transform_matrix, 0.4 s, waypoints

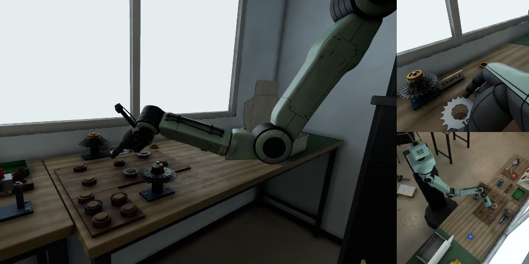R 497 539 61, 38 57 -73, 85 -53 2, 46, tips 19 12 149, 20 100 150, 8 53 79, -14 50 70. Base. Camera -327 555 331, 91 -35 -23, -34 -94 6
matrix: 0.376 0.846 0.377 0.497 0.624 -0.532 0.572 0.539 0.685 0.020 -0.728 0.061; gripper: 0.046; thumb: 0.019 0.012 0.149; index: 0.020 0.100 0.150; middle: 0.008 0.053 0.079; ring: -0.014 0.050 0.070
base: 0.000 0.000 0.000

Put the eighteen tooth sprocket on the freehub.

matrix: 0.377 0.845 0.379 0.433 0.624 -0.534 0.571 0.510 0.685 0.021 -0.729 0.111; gripper: 0.031; thumb: 0.020 0.019 0.148; index: 0.020 0.094 0.150; middle: 0.008 0.054 0.079; ring: -0.014 0.050 0.071
base: 0.000 0.000 0.001
